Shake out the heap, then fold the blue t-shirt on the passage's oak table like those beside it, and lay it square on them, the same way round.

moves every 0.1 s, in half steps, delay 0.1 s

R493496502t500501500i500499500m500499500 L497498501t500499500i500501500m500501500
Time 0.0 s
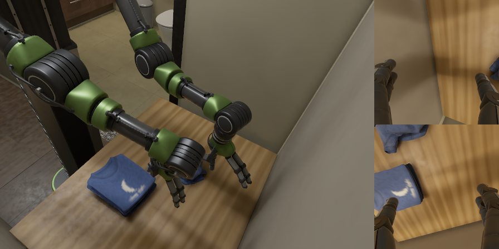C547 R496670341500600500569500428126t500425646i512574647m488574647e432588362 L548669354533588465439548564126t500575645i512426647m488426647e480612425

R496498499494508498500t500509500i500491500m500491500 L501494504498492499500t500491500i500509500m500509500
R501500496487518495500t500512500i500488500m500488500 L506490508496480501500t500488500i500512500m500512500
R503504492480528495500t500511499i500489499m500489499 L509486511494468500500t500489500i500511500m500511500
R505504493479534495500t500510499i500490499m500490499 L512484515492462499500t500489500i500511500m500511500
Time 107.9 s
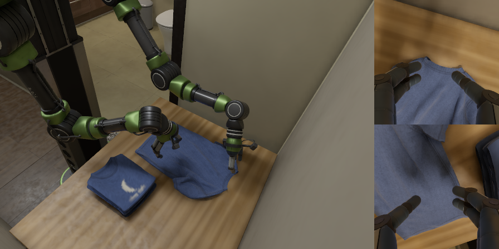C547 R497700396500600501417500444052t500465645i512534647m488534647e402674400 L566700388524597489466498406051t500535645i512466646m488466646e489653461

R540468433 L496466562497474514500
R541472436498504499500 L496472560497474514500
R541474438499506497500 L496476556500474513500
R539478442499510497500 L494478553502474513500
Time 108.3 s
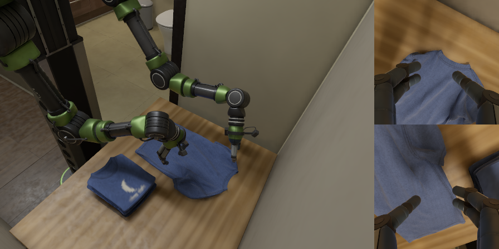C547 R503696386500600501417500445052t500465645i512534647m488534647e409672397 L566695397518598490478494403052t500535645i512466646m488466646e488656465

R539480442497512497500 L493478551502474511500
R543482443498512495500 L493478551502474511500
R544482441498512495500 L492482552502474511500
R546486442498512495500 L491484552504474512500
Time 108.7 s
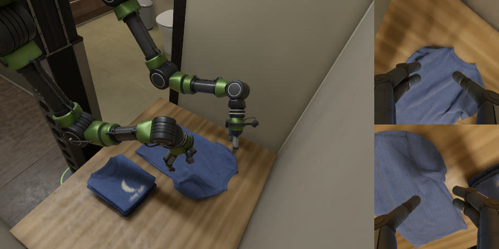C547 R510693377502600500413501450052t500465645i512534647m488534647e416669393 L565692405513599493493494400052t500535645i512466646m488466646e487658469

R546486440497514497500 L491486550504474512500
R548490440497514497500 L489488551504474512500
R547492444499512497500 L489492549503474510500
R533494461499508497500 L490496535502482507500
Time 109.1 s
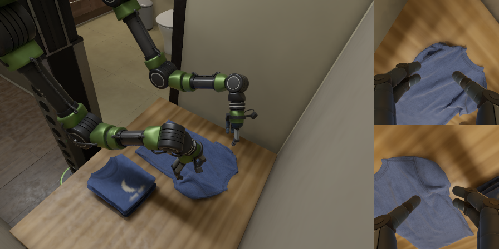C547 R518691367503600499410502457052t500465645i512534647m488534647e423666388 L564690414507600497509496400052t500535645i512466646m488466646e485660472

R518496479 L495496520
R505498493499502497500
hold
hold
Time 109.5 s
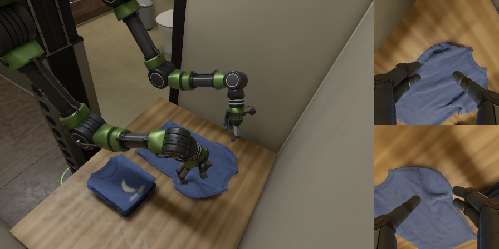C547 R522691363504600498409503459052t500465645i512534647m488534647e426663386 L563690417505600497515497401052t500535645i512466646m488466646e484661474

hold
R490512503500504500500t500501500i500499500m500499500 L493516508502488501500t500495500i500505500m500505500
R482526504502506501500t500510498i500492499m500492499 L488532517501478503500
R474536508501510503500t500503500i500497500m500497500 L483546526501470503500t500495500i500505500m500505500
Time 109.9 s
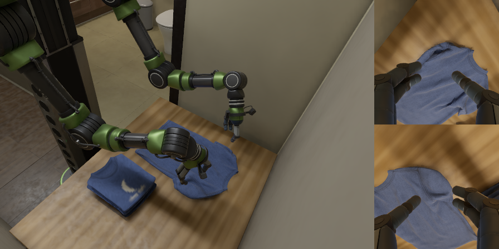C547 R521692363504600498408503460051t500465645i512534647m488534647e426663386 L563691417504600498518497402047t500533645i512468646m488468647e484661474

R470540509501510503500t500509499i500493499m500493499 L482548528499468502500t500499500i500501500m500501500
R470542509501510503500t500499501i500500501m500500501 L482552528501466503500t500491498i500507499m500507499
R470542509501510503500m500501500 L484552528501466503500t500497500i500503500m500503500
R470542507501510503500 L484552528501466503500t500492499i500506499m500506499
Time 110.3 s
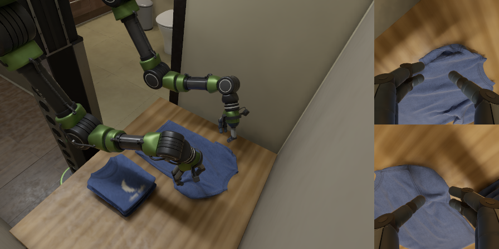C547 R517699364503600499406502465040t500472645i512529647m488528647e421666388 L560699422503600499535498406035t500526645i512474646m488474646e478665477

R472542507501510503500m500501500 L484552528501466503500t500502501i500499500m500499500
R470542509501510503500 L482552528501466503500
R470542509499510502500 L482552528501466503500i500498501m500498501
R470542509499512502500i500500499 L482552528501466503500
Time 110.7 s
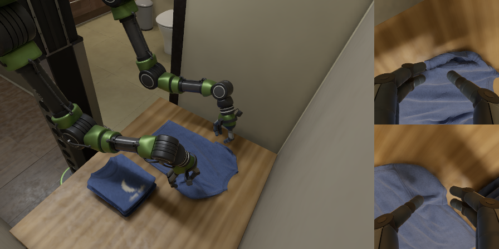C547 R512706365501600500404501471043t500470645i512530647m488530647e416669390 L558708426501600500553500415035t500526645i512474646m488474646e473668480

R472540507502510501500 L485548526500468500500
R479528505502508501500 L487534519500476500500
L492518510
hold
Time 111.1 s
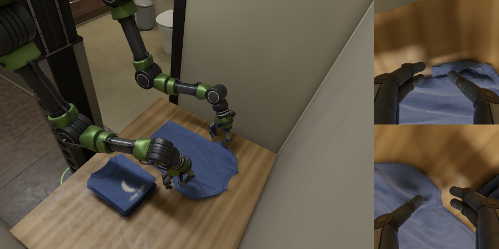C547 R508712367500600500403500476043t500470645i512530646m488530647e411671392 L555716430500600500567500425036t500527645i512474647m488474647e467671483

hold
hold
hold
R498510499 L497504501
R498520499 L498510499
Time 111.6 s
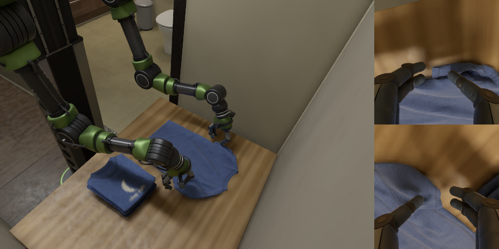C547 R508712367500600500403500476043t500470645i512530646m488530647e411671392 L555716430500600500567500426036t500527645i512474647m488474647e467671483

R499528497 L498514499
R501530498 L499516497500502500500
R501532498 L499516497
R501530498498498499500 L499516497
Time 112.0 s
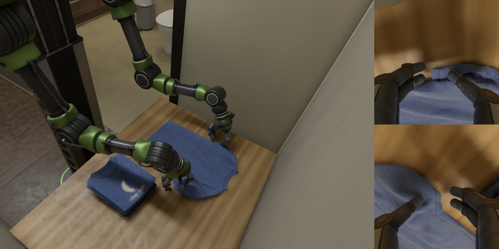C547 R508716366500600500403500476043t500470645i512530646m488530647e410671392 L555718430500600500567500426036t500527645i512474647m488474647e467671483

R499522497
hold
R498502499500500500500 L497500501
hold
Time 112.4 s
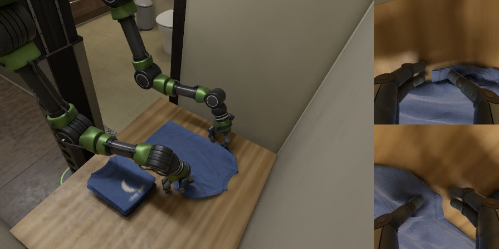C547 R508720366500600500403500476043t500470645i512530646m488530647e410671392 L555720430500600500566500425036t500527645i512474647m488474647e467671483

Rt500499500
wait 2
R497502501 L498500499
R497504501 L498502499
R497506501
R497506501
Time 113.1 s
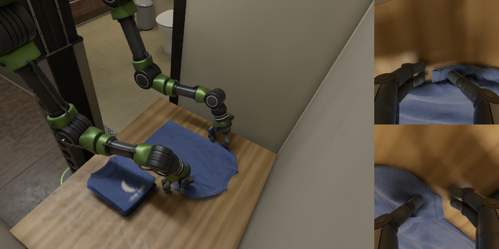C547 R508721366500600500403500476043t500469645i512530646m488530647e410671392 L555721430500600500566500425036t500527645i512474647m488474647e467671483

L497502501
hold
R498504499
L500502500
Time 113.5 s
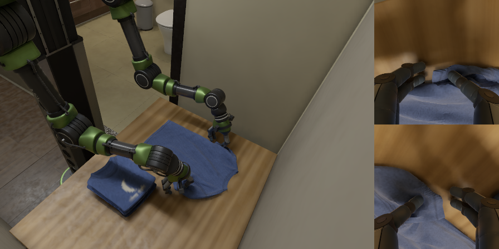C547 R508721366501600500403500476043t500469645i512530646m488530647e410671392 L555721430500600500566500425036t500527645i512474647m488474647e467671483

hold
R497506501t500499501
L497502501
hold
Rt500498501
hold
Lt500501501
Rt500501500i500499500m500498500 Lt500499501i500502500m500502500
Rt500505500i500496500m500495500 Lt500495500i500505500m500506500
R498504499m500495500 Lt500494500i500505500
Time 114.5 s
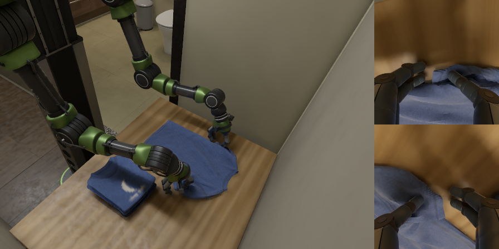C547 R508721366501600500403501476042t500470645i512529646m488529647e410671392 L555721430500600500566500425035t500527646i512475647m488475647e467671483

Rt500505500i500496500m500495500 Lt500494500i500505500m500506500
Rt500505500i500496500m500495500 Lt500495500i500505500m500506500
Rt500505500i500496500m500495500 Lt500495500i500505500m500506500
Rt500505500i500496500m500495500 Lt500495500i500505500m500506500
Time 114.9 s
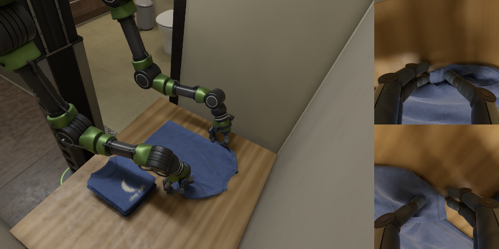C547 R509721366501600500403501476032t500475645i512525646m488524647e410671392 L555721430500600500566500425023t500521646i512480647m488481647e467671483

Rt500504500i500496500m500495500 Lt500495500i500506500m500506500
Rt500504500i500496500m500495500 L497504501t500495500i500506500m500506500
Rt500504500i500496500m500495500 Lt500495500i500506500m500506500
R496506501t500504500i500496500m500495500 Lt500495500i500506500m500506500
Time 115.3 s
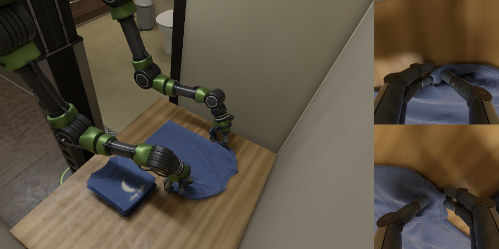C547 R509721366501600500403501476022t500479645i512520646m488518647e410671392 L555721430500600500566500425011t500515645i512487647m488488647e467671483

Rt500504500i500496500m500495500 Lt500495500i500506500m500506500
R496504501t500504501i500496501m500495500 Lt500495500i500506499m500506499
Ri500496501m500495500 Lt500495500i500506499m500507499
R496506501t500504500i500495500m500495500 Lt500500501i500506500
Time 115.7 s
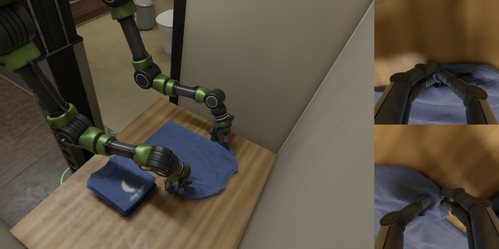C547 R509721366501600500403501476013t500484645i512516646m488512647e410671392 L555721430500600500566500425000t500510645i512493647m488494647e467671483

Rt500505500i500494500m500495500 Lt500501500
R496506501t500505500i500494500m500495500 Lt500490496i500507497m500510496
Rt500504500i500494500m500494500 L497504501t500476487i500516490m500519489
Rt500499500i500494499m500494499 Lt500466478i500524484m500527483
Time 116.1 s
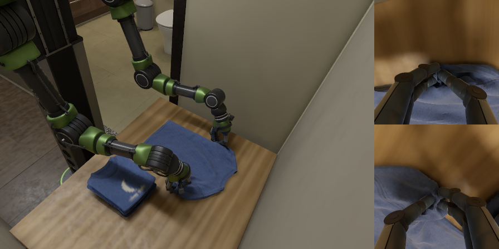C547 R509721366501600500403501476003t500488645i512510647m488507647e410671392 L555721430500600500566500425000t500510646i512497647m488496648e467671483

Ri500493499m500495499 L497502501t500466477i500525484m500528482
Ri500493499
R497504501t500501500i500495499m500498499
Rt500514494i500488494m500488494 L497502501
Rt500526486i500480488m500479488 L497504501
Rt500532479i500475483m500473483
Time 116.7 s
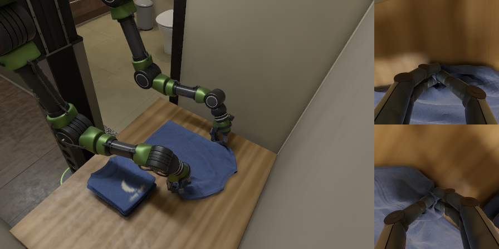C547 R508721366500600500403500476000t500489644i512502646m488502646e410671392 L555721430500600500566500425000t500508645i512498646m488497647e467671483

R496504501i500476485
Rt500530481
R498504499
hold
R498506499
hold
R497504501
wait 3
R496498499 L500494500507504498500
R495490496 L504488501512506496500
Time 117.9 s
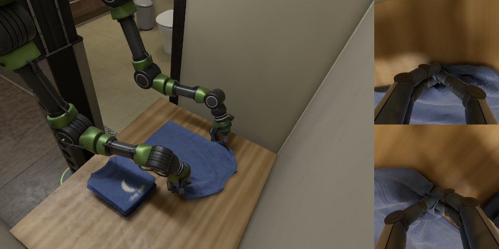C547 R508721366500600500403500476000t500491644i512501645m488501646e410671392 L555721430500600500566500425000t500508645i512498646m488497647e467671483

R494484494 L506480502515510493500
R493480491 L509478505516510491500
R493480491 L509480505518512491500
R493482491 L508482507518512489500
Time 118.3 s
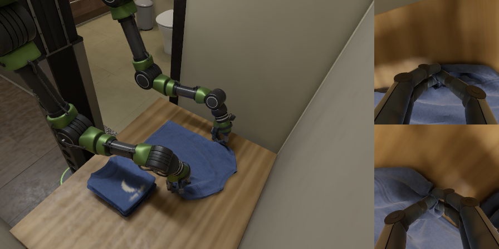C547 R508719365500600500403500476000t500491644i512501645m488501646e410671392 L557719431504600508562504422000t500508645i512498646m488497647e468670481

R494486492499498502500 L511486506518512491500
R495488490499496502500 L512490508518512491500
R496490488500494500500 L516492510519512494500
R494490485500494500500 L516492510519512494500
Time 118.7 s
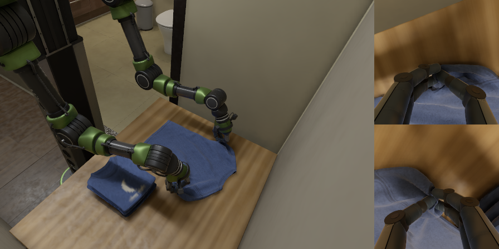C547 R507717363499600500403499475000t500491644i512501645m488501646e410671392 L558717432509598517558508419000t500507645i512498646m488497647e469670480

R494490485500494500500 L517492512519512494500
R493490483500494500500 L517494512519512494500
R493492483500492500500 L518494515519512494500
R494492481500492500500 L520494515517512493500
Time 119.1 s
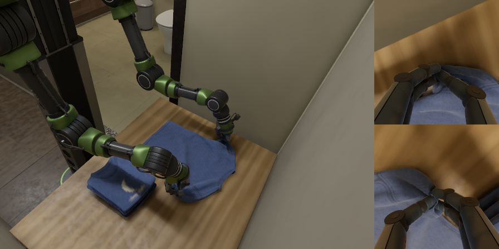C547 R507716361500600500404499472000t500491644i512501645m488501646e411671390 L561716434514595527553516416000t500507645i512498646m488497647e471669478

R495494479500492500500 L521496518518512491500
R495494477500494500500 L523496519518512491500
R495496477500494500500 L525496519520512492500
R495496477500494500500 L523496519517510493500
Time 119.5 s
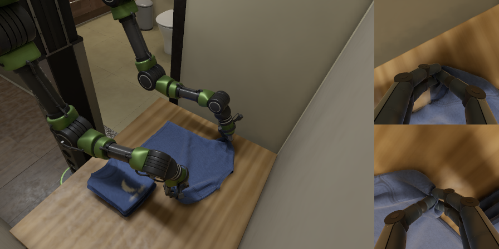C547 R506715358500600500405499467000t500491644i512501645m488501646e412670389 L565716437520592535548522415000t500507644i512498646m488497647e472668477

L516498514512508496500
L508498507507504498500
R497498497500498500500
L499498502
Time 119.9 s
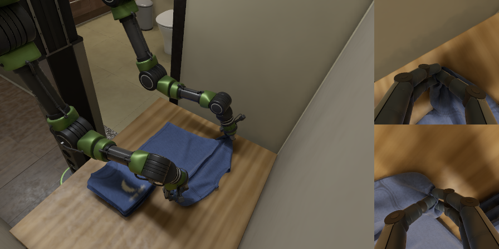C547 R506714355500600500406499465000t500491644i512501645m488501646e413670388 L569715439524588541544528415000t500507644i512498646m488497647e474667476

hold
hold
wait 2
R500504506 L494482494495506502500
R503510510 L487466487490512505500
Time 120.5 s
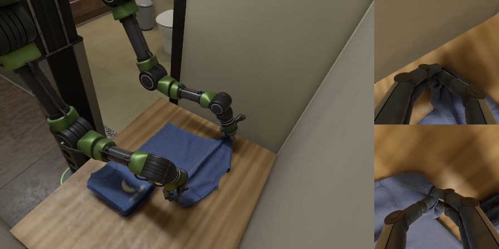C547 R505714354499600500407499464000t500491644i512501645m488501646e413670387 L569715439524588541544528415000t500507644i512498646m488497647e474667476

R504516514 L483454481487516508500
R506518515 L480450478486516510500
R506518515 L481454476485516512500
R506516513 L479456474483516511500
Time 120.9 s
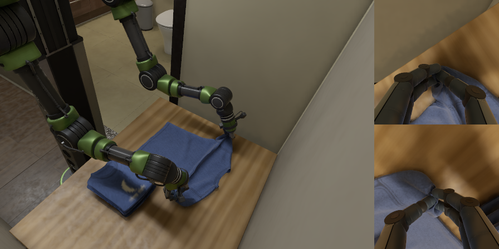C547 R506717356499600500407499464000t500491644i512501645m488501646e413670388 L567709436524591534537524410000t500507644i512498646m488497647e474667477

R503512510 L480464472483518511500
L478468471484520509500
L478472471487520508500
L476476471487522506500
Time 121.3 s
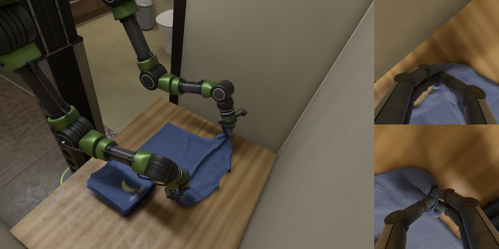C547 R507719358499600500407499464000t500491644i512501645m488501646e413670389 L563703431521595522525517405000t500507644i512498646m488497647e474667477

L476478471487524506500
L477478469487524506500
L475480468487524506500
L476482466485524506500
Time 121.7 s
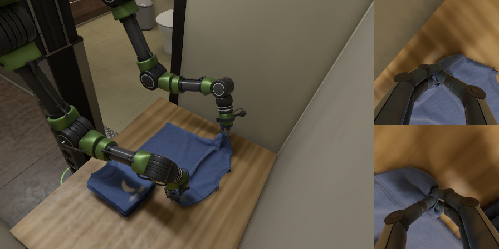C547 R507719358499600500407499464000t500491644i512501645m488501646e413670389 L560700426520597514513512402000t500507644i512498646m488497647e474667477

L474484466485524506500
L474488466485524506500
L474490466487524506500
L472494465488524504500
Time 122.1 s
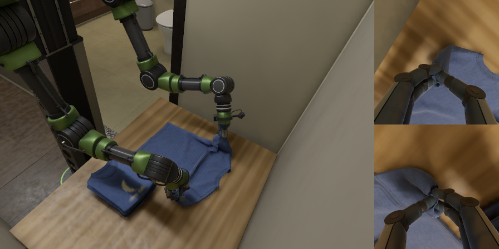C547 R507719358499600500407499464000t500491644i512501645m488501646e413670389 L556697420518598504499504400000t500507644i512498646m488497647e474667477

L473498463490524503500
L471502462494522500500
L469508460496522499500
L469514460496522499500t500469479
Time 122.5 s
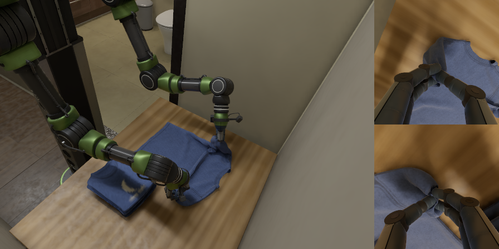C547 R507719358499600500407499464000t500491644i512501645m488501646e413670389 L552697414516599496486498401000t500507644i512498646m488497647e474667476

L469520460496522499500
L469522460496522499500
L469524460497520497500
L471526462499520497500
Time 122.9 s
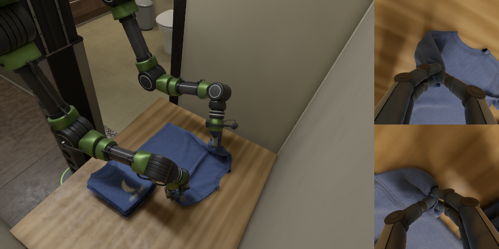C547 R507719358499600500407499464000t500491644i512501645m488501646e413670389 L547700407517598492474497404000t500506644i512498646m488497647e473667475

L471528462499520497500
L474530466499520497500
L475532468501518498500
L476534471501516498500
